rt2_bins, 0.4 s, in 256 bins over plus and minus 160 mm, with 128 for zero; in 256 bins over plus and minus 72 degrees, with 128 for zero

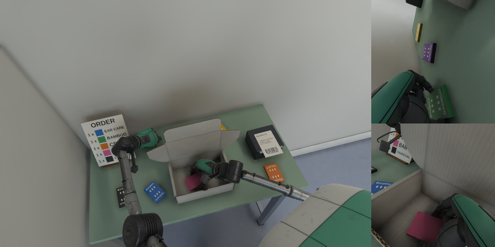R 474 175 20, -13 42 -90, 96 29 0, 33, tips 16 13 125, 15 77 125, 6 45 63, -10 43 56, -22 42 51. L 712 338 13, 57 6 -82, -11 99 -1, 34, tips 14 -12 124, 15 -79 125, 6 -44 70, -10 -40 62, -21 -39 56. Base. Camera 101 213 933, 59 -5 -81, -19 -98 -8

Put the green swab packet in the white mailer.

0 128 128 129 128 128 128 161 128 116 129 127 138 129 128 128 128 128 128 128 128 128 128 124 128 150 128 128 128 204 128 128 128 128 128 128 128 128 125 128 127 125 128 127 125 128 128 128
